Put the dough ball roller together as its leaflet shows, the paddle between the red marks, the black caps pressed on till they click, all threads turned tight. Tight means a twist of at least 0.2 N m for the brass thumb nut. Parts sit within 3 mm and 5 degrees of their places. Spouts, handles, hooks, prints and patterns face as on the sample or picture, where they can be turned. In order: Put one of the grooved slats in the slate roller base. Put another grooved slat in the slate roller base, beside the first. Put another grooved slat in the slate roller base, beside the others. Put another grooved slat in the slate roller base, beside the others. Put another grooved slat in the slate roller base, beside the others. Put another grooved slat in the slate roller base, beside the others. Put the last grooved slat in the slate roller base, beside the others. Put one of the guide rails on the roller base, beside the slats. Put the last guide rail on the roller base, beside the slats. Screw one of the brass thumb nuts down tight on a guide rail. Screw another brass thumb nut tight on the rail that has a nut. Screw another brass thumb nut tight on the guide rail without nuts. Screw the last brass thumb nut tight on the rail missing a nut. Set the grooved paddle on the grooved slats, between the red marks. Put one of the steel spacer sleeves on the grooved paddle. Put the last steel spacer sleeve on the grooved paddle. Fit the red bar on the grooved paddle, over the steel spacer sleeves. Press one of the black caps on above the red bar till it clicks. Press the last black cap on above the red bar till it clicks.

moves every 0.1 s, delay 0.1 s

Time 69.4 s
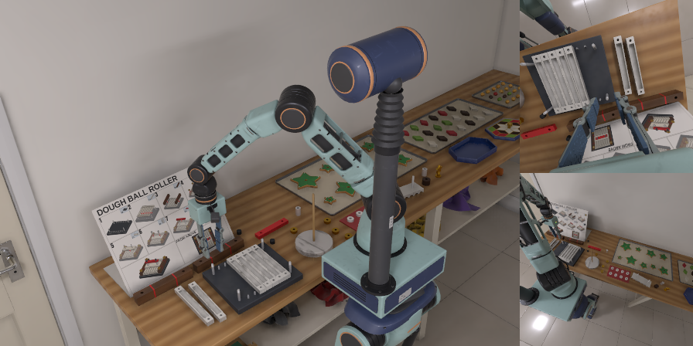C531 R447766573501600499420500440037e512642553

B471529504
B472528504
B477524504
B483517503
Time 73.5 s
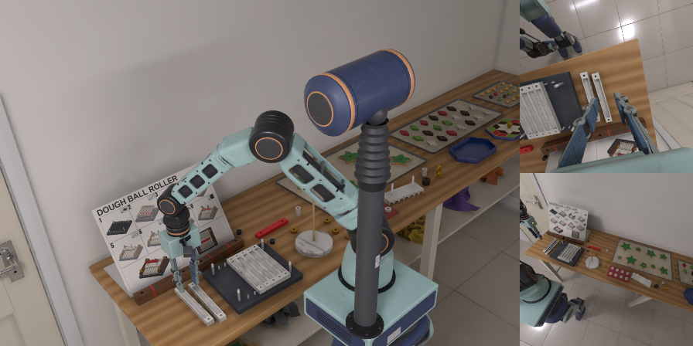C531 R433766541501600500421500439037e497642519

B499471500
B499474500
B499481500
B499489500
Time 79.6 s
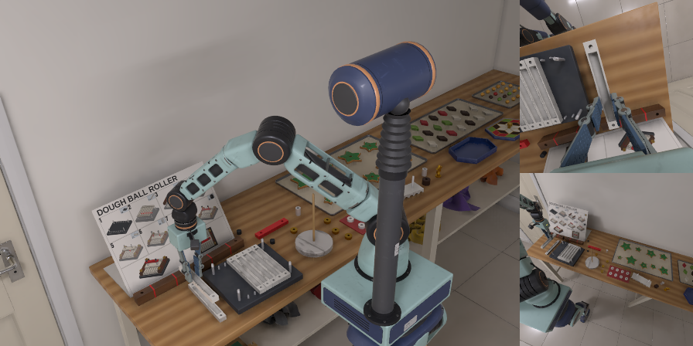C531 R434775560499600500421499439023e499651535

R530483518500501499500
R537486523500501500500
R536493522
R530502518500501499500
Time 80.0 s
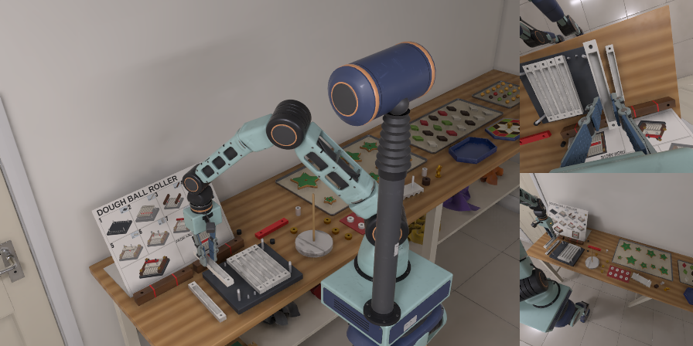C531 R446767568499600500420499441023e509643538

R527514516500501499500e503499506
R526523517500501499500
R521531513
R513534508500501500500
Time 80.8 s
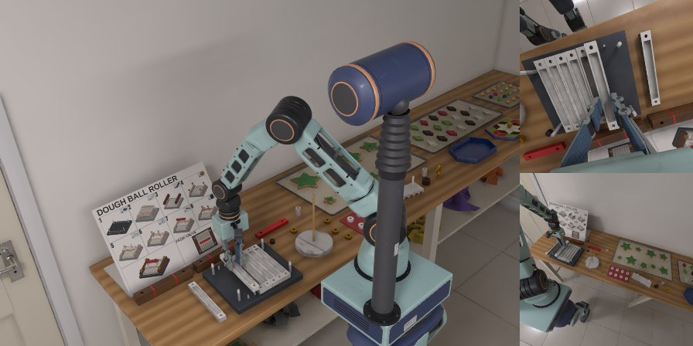C531 R462784578500600500418500442023e508645545

hold
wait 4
R499501498
R499502497501499500500
hold
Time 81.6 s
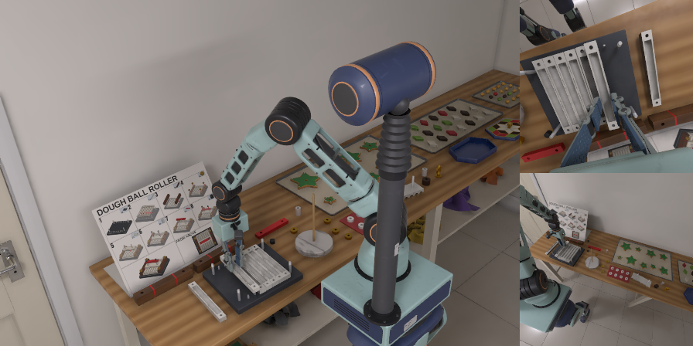C531 R462784578500600499418500442023e507646545

hold
R500501500
hold
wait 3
R500503500
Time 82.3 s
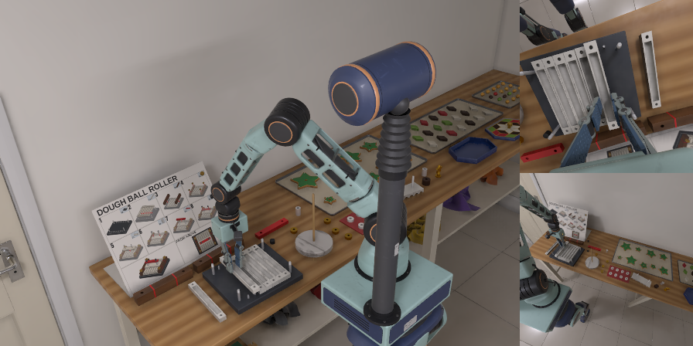C531 R462785577501600500419500442023e507646545

R500505500
R500507500
R500508500
R500508500
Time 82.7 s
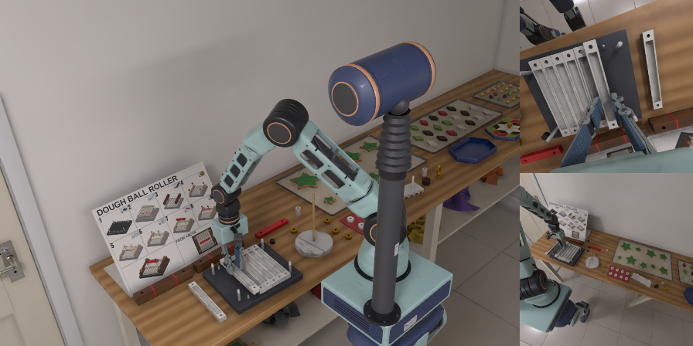C531 R462787577500600500419500442023e506647545

R500506500
hold
hold
R500502500500500500510
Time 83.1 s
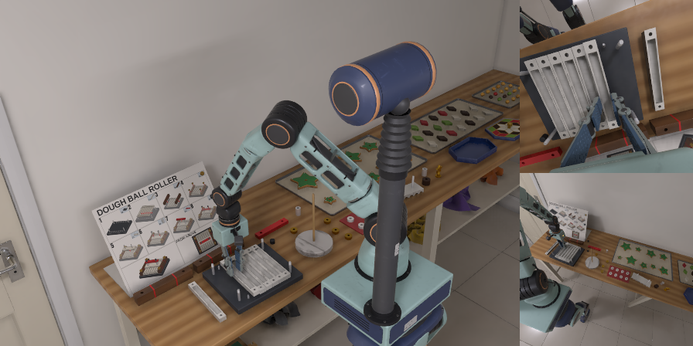C531 R462788577500600500419500442023e505648546

hold
R500502500
hold
hold
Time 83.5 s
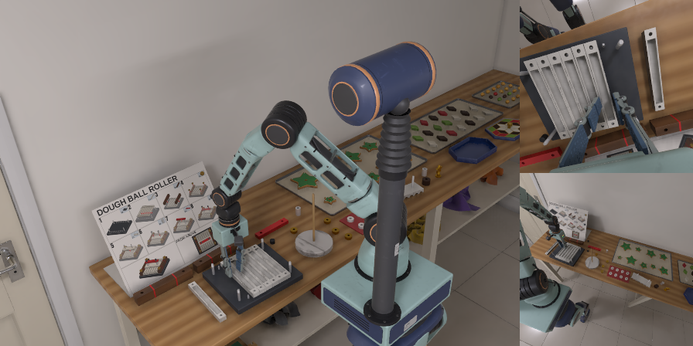C531 R462788577500600500419500442032e505648546

hold
R498492498
R495482495
R485479485
R477483476500500500503
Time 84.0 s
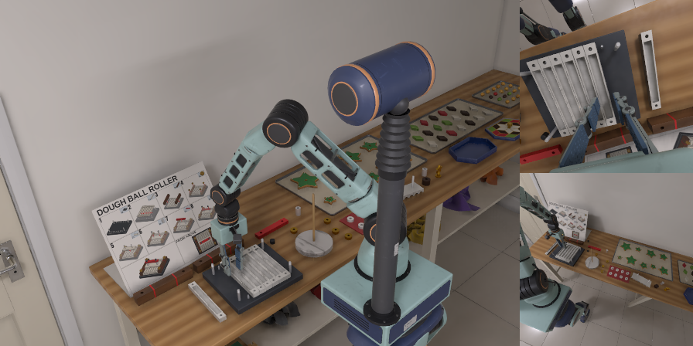C531 R461785576500600500419500442033e506646544

R474489474
R477496477
R476502477
R473505475500501501500
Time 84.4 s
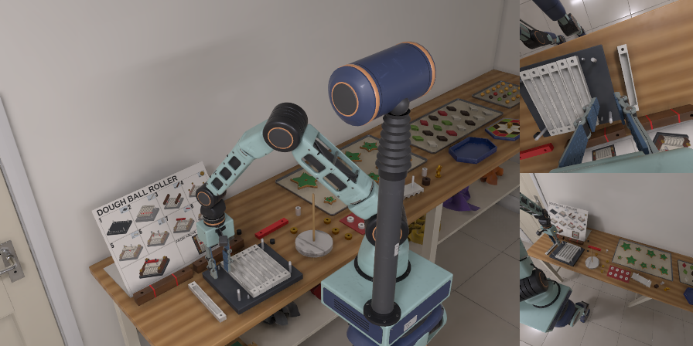C531 R451780566500600501419501442036e505646537

R476512476
R480517480
R488518488
R495514495
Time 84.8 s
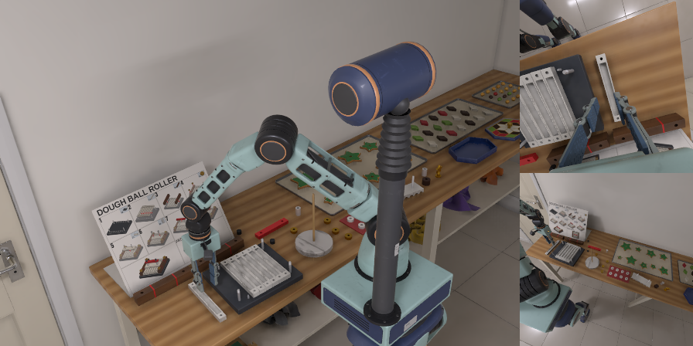C531 R441784556500600501418500442036e499652532

R499507499
hold
hold
hold
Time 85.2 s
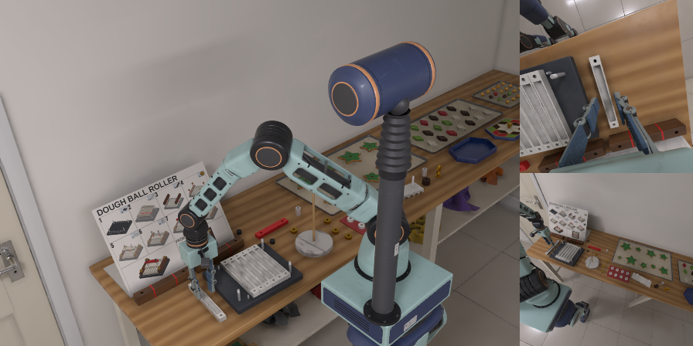C531 R440788555500600501418500442036e497654532

hold
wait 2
R501510500
R502518501500499499500
R502520501
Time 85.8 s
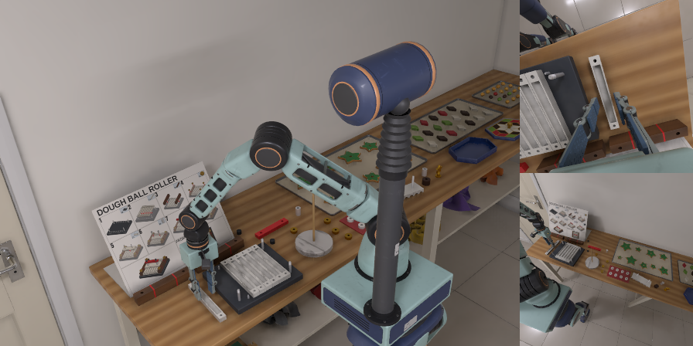C531 R440791555500600501418500442036e496655532

R500514500
R501508499
hold
hold
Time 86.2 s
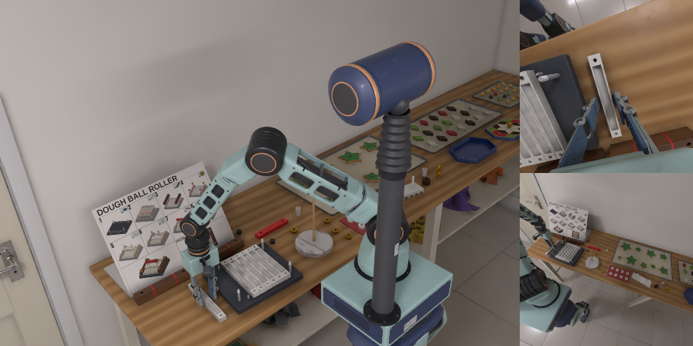C531 R441796555500600501419501442036e493659533

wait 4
R500500500500500500474
hold
hold
hold
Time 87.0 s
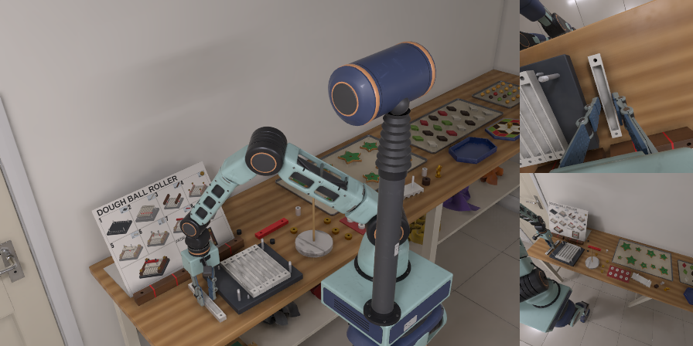C531 R441796555500600501419501442024e493659533

hold
hold
hold
hold
R500491500
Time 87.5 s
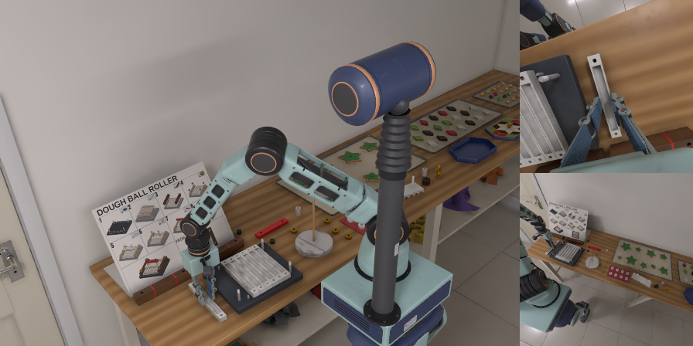C531 R441796555500600501419501442023e493659533

R500481500
R502468502
R505460503
R509459506
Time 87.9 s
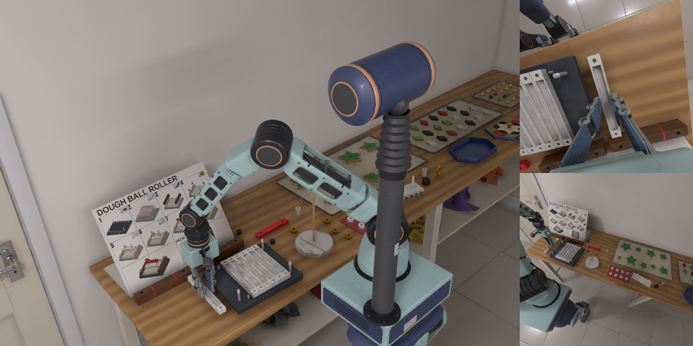C531 R441786556500600501419500442023e497654532

R513464508
R514471509499501500500e519482500
R514476510
R519478513
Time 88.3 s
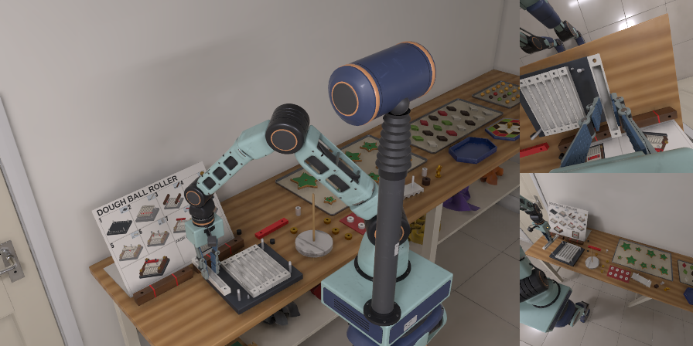C531 R447771559500600500418500442023e506644532

R524480517
R524488517
R521500515
R517519512
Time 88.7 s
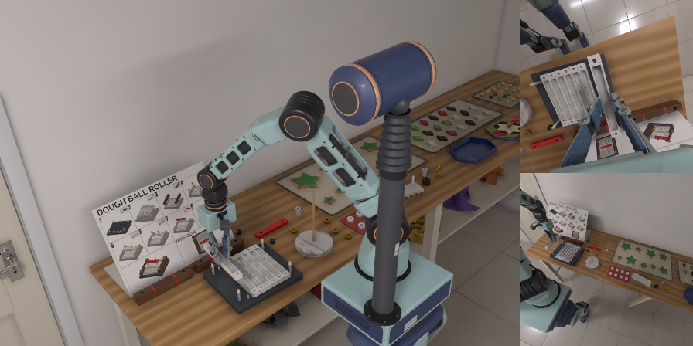C531 R456765566499600500418499442023e515638534

R512534509
R507539505
R503534502
R501525500
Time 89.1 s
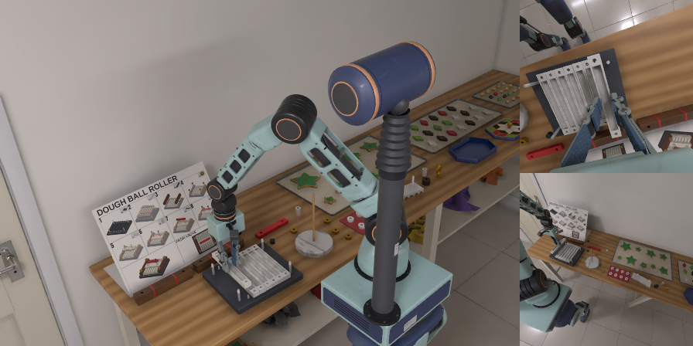C531 R461778569500600500418500442023e511641538

R501516500
R500507500
R500502500
hold
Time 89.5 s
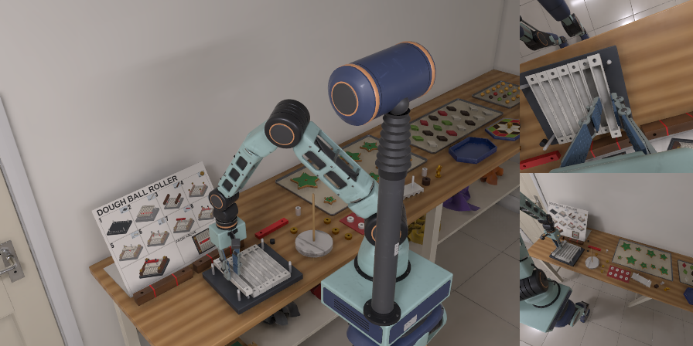C531 R461785569500600500418500442023e507645540

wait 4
R500501500
R500504500
R500506500
R500506500
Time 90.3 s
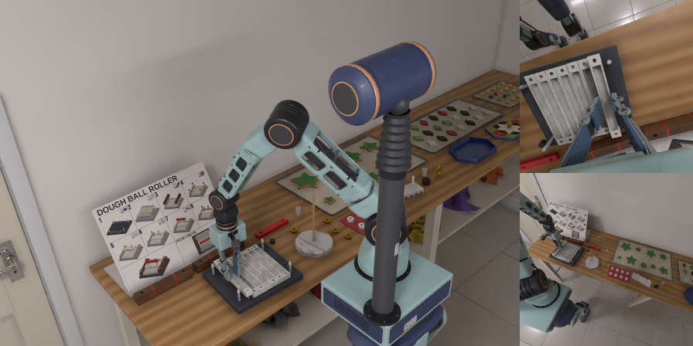C531 R461786569500600500418500442023e506645540

R500506500
R500505500
R500503500
R500501500
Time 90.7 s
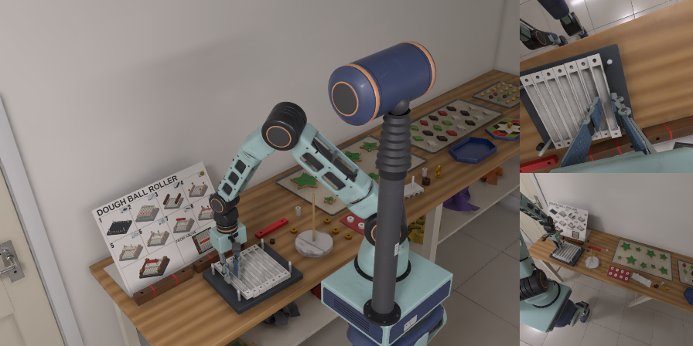C531 R461788569500600500418500442023e505647541

hold
hold
R500501500500500500510
hold
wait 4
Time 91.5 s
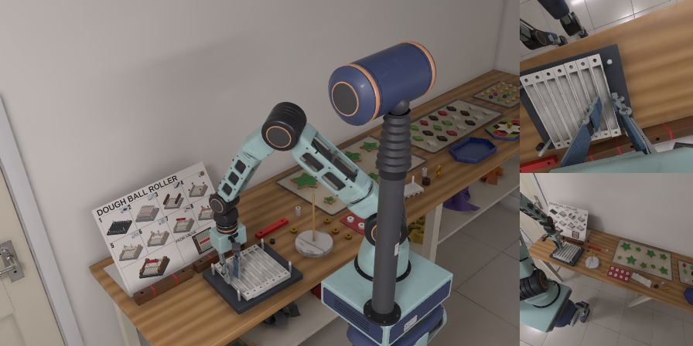C531 R461788569500600500418500442029e505647541

hold
hold
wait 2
R498491500500498500500
R493480501500494500500
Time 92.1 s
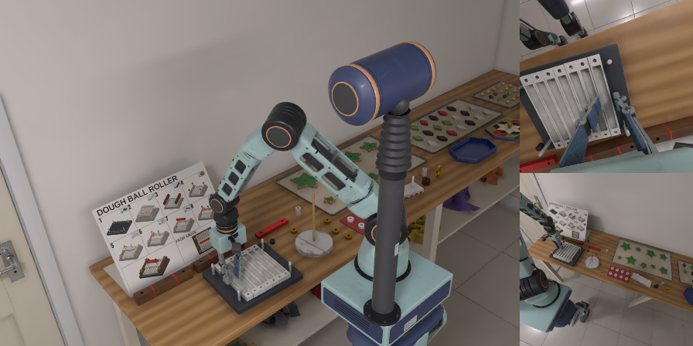C531 R461788569500600500418500442032e505647541

R478474502500482500500
R462476503500469500504
R450484504500459499500
R444491505501454500505
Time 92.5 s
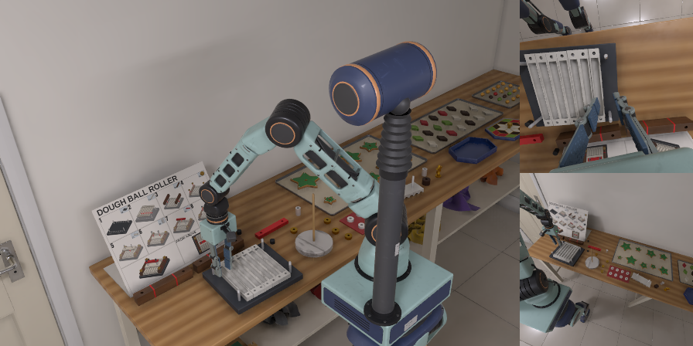C531 R452779569500600500436500423034e506646542

R441497505501452501500e476530513
R441500504500452501500
R444503504500454500500
R448505505501457501503
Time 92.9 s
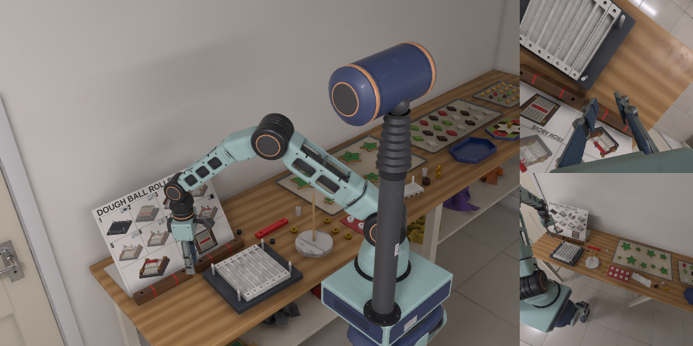C531 R427777571501600500502500400039e496659548

R456510504501463502500
R466513503500472502500
R479513502500483501500
R489512501500492501500
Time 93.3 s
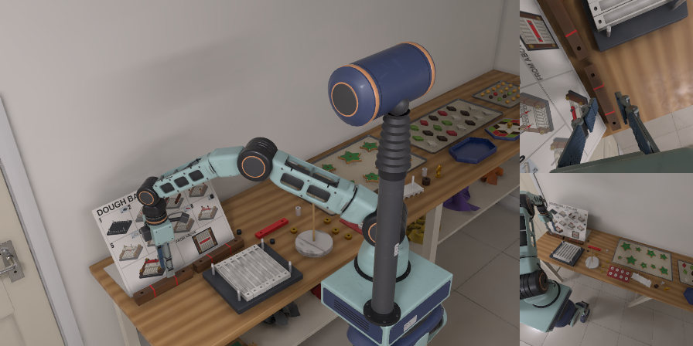C531 R408781573501600500554499416042e487677553

R495507499
R498502500501499501500
hold
hold
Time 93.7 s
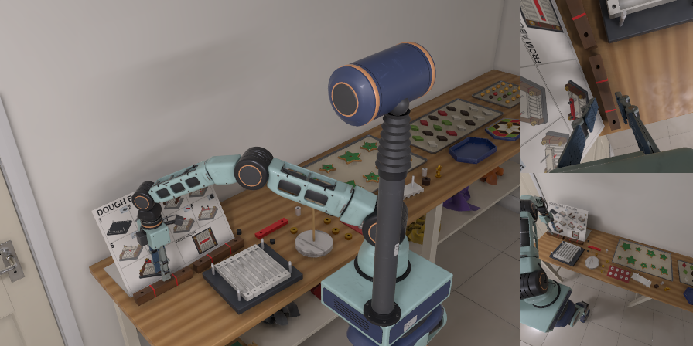C531 R405784573501600500560500420042e485682554

hold
hold
hold
R499508500
R499517499499501500500
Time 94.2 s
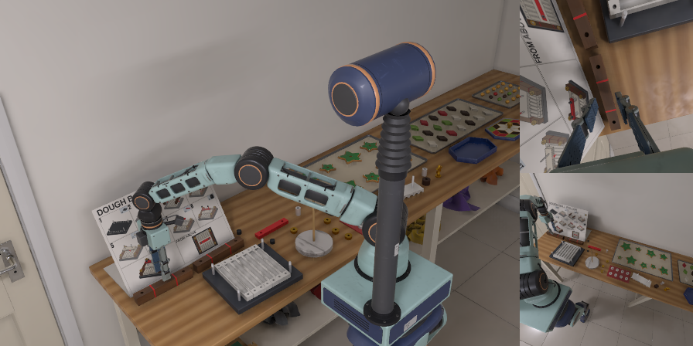C531 R405784573500600501560500420042e485682553

R499520499
R499516500
R499513500
R500511500
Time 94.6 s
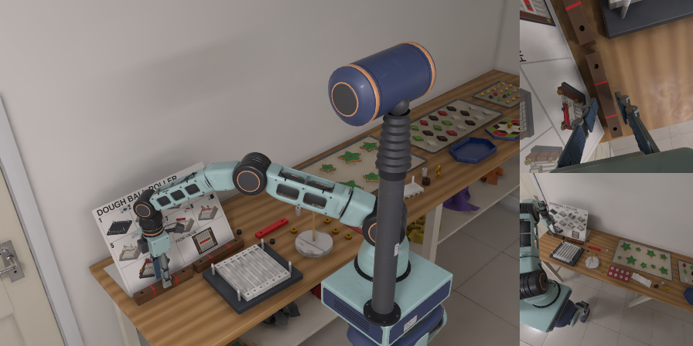C531 R405792573501600500560499420042e483687554

R500506500
hold
hold
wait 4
R500500500500500500472
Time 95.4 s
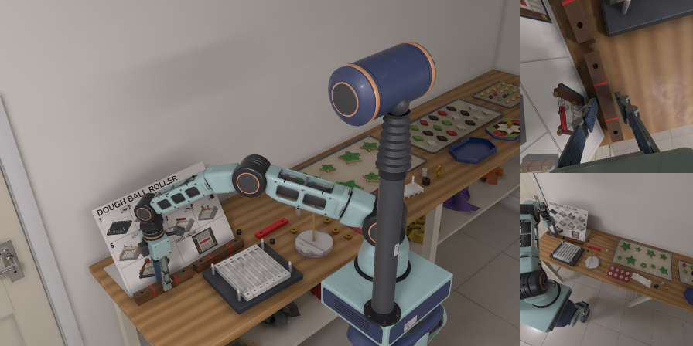C531 R405794573500600500560500420042e483688554

hold
hold
hold
hold
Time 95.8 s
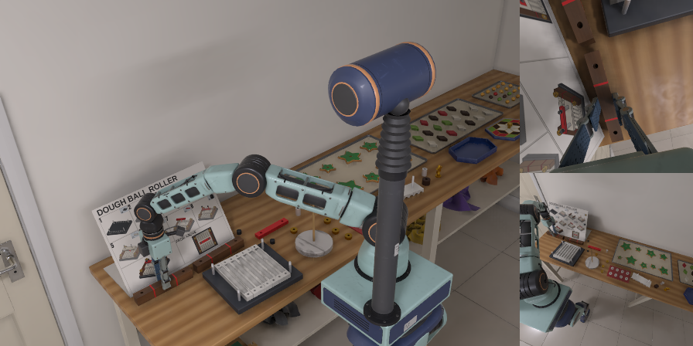C531 R405794573500600500560500420028e483688554

hold
hold
hold
R500488500
R500473500
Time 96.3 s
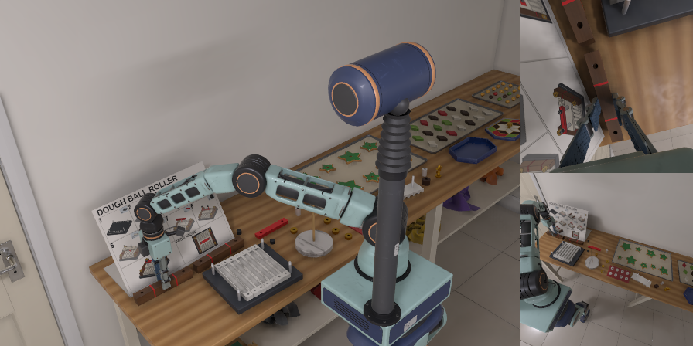C531 R405794573500600500560500420027e483688554

R502457500500502501500
R508451499500506500500
R519458497500516500500
R530472495499527500500
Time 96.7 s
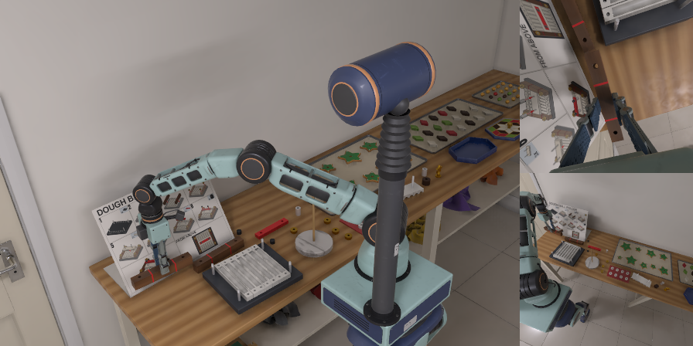C531 R407776572499600500554500416027e487677553

R543485493499539500500
R552495492499547499500
R556500491499550499500e525461477
R556501491499550498500
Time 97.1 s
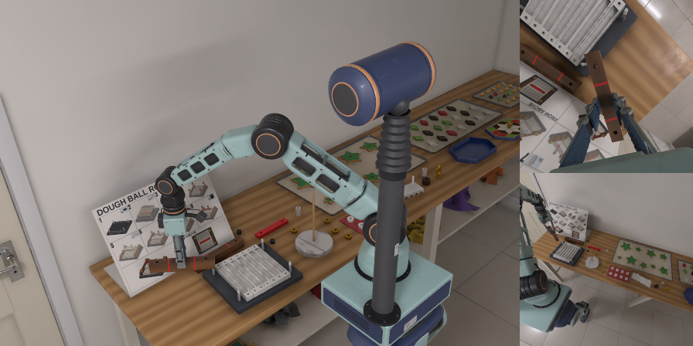C531 R426771569498600500496500400027e498657548

R554500491499548498500
R549501492499544499500
R541503494500537499500
R532506495500529498500
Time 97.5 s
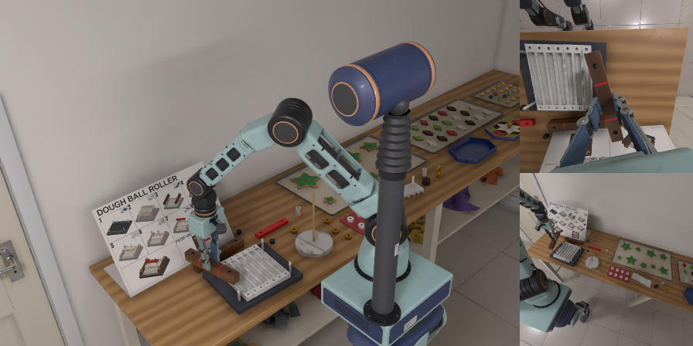C531 R448771566498600500433499426027e508644539

R519510497500517499500
R508512499499507499500
R502508500
hold
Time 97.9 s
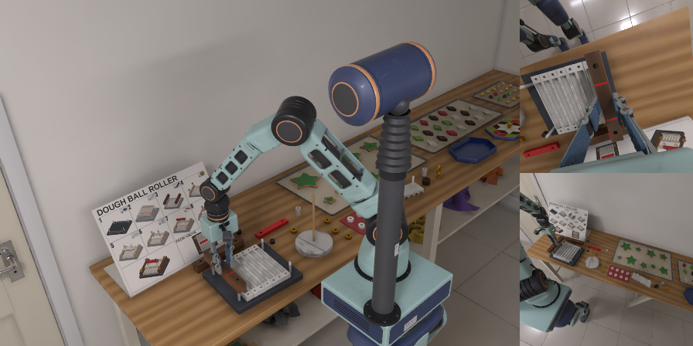C531 R456775565500600500418500443027e510642537

hold
hold
hold
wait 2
R500502499
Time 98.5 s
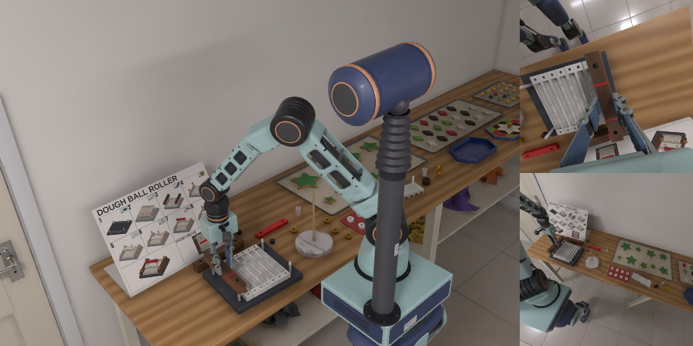C531 R456775565500600500418500442027e510642537

R500505499
R500508500
R500508500
R500508500
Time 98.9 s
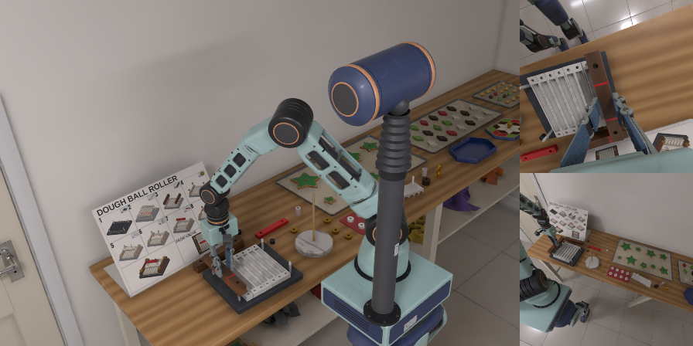C531 R456778565500600500418500442027e509643537

R500508500
hold
hold
R500502500
R500500500
